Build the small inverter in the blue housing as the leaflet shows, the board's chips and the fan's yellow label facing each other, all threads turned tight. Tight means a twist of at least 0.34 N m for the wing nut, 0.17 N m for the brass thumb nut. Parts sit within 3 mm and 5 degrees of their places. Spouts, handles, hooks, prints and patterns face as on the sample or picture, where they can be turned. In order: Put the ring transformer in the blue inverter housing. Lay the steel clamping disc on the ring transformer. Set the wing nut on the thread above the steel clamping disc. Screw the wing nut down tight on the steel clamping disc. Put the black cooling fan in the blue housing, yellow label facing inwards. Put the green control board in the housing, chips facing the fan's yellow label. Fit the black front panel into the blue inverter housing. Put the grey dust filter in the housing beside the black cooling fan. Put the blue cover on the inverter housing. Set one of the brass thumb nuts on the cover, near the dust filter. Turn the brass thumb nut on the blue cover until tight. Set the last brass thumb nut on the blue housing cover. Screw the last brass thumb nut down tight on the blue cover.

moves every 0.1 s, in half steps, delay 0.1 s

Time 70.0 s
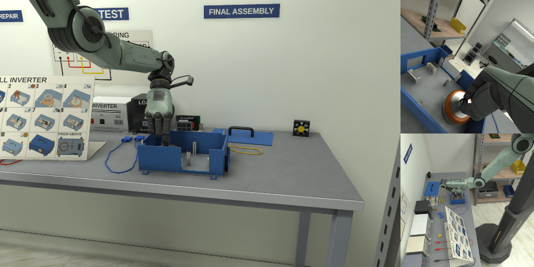C517 R472576472500600499500499400003t518540649i522570650m508554575r486552568e429494431

R500500500501488501500t510518494i502485495
R500500500501470501500t504507498i501494498
R500500500501448499500t499500500i501500500
R501500501501426499500t498499500i500501500
R503500500499418499500t499499500
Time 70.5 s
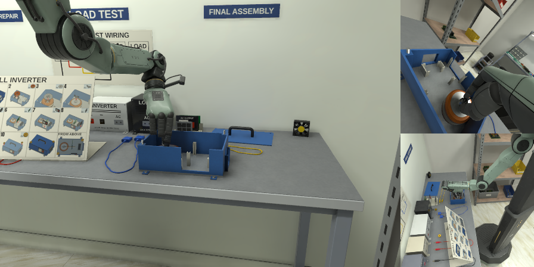C517 R472576472500600500530500405005t519539649i522573651m508554575r486552568e424498426

R501500499499420499500t500499500
R500500500501446499500t500497500i500501500
R500500500501480499500t500494500i499506499m500500502r500499502
Ri499507499m500500505r500498506
Rt501497500i499505500m500498509r500499506
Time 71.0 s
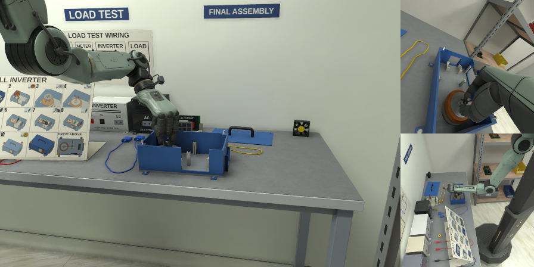C517 R472576472500600500571500430012t518534649i521576650m508554576r486551569e416505412

Rm500499505r501499507
R499498499500492500500m500497506r501499506
R500494497500480500500m500498505r500498505
R500490497500470500500
R500484500500466500500m500501502
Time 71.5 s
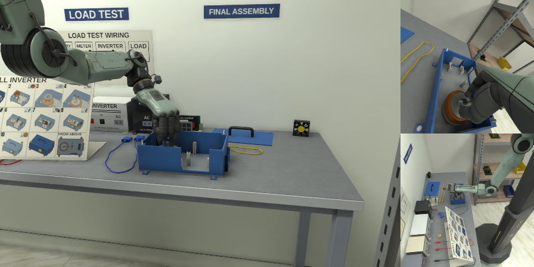C517 R472575472500600500578500438013t519533649i520580650m508551587r486548579e415506409

R500476500501464499500m500501502
R500472500501462499500
R500480500500450500500m499501501
R500494500500434500500
R501500499500428500500
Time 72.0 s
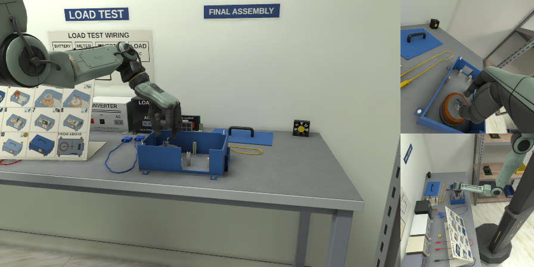C517 R472570472500600500597500476014t519533649i520580650m508552589r486548580e410509397

R501500499501432499500
R500500500501436499500
R500502500503438500500
R501502501503444500500
R501500501501450499500
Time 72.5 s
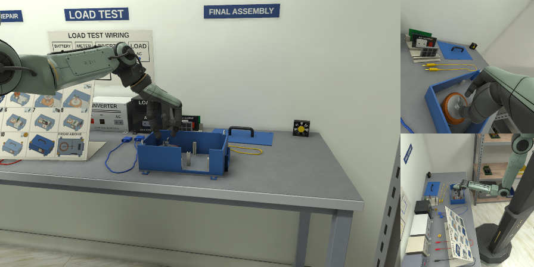C517 R473570472500600500592500539014t519533649i520580650m508552589r486548580e404511382

R500500500500452500500
R500500500501454501500
R500500500501454501500
R500502500500452500500
R500502500500452500500
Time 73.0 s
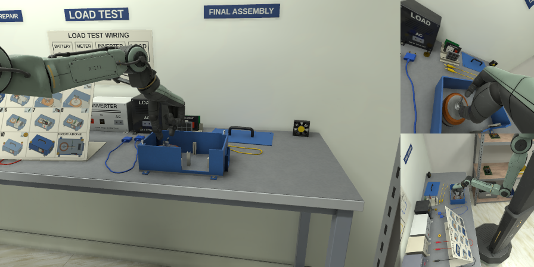C517 R472569472500600500565500576014t519533649i520580650m508552589r486548580e402511380

R500500500500452500500
R500500500500450500500
R501500501500446500500
R503500500500444500500
R501500499500444500500
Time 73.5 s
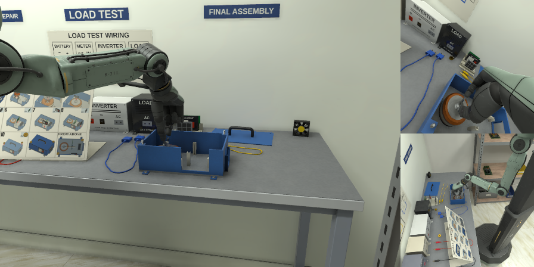C517 R473570473501600500521500598014t519533649i520580650m508552589r486548580e406511384

R500500500499438501500
R499500501499432501500
R500502500499434501500
R500510500499448501500
R500518500499468501500
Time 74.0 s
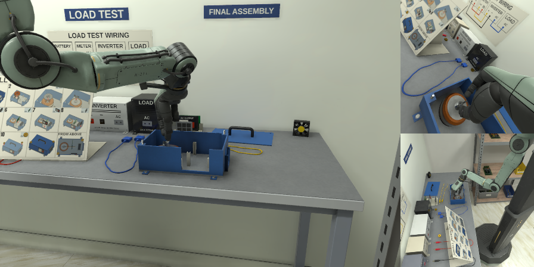C517 R472570473501600500462500593014t519533649i520580650m508552589r486548580e419509393

R500522500500486500500
R499522499500496500500
R499518499
R501514499
hold
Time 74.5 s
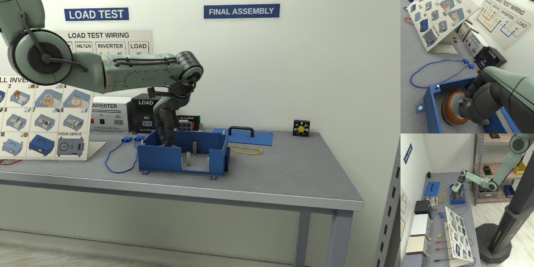C517 R472576473500600500453500588014t519533649i520580650m508552589r486548580e423508397

R500502500
Rt500501500
Rt500504500i500496500
Rt500505500i500495500
Rt500505500i500494500
Rt500505500i501494500
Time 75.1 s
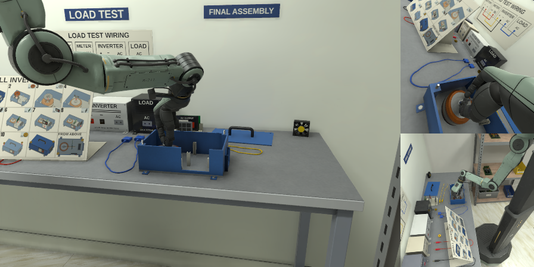C517 R472576473500600500453500588009t519536649i521577650m508552589r486548580e423507397

Rt500505500i501494500
Rt500499500i501494500
Rt501505498i501495498
Rt502513496i502489496m500500497r500501497
Rt502519494i502485494m501500496r501500496
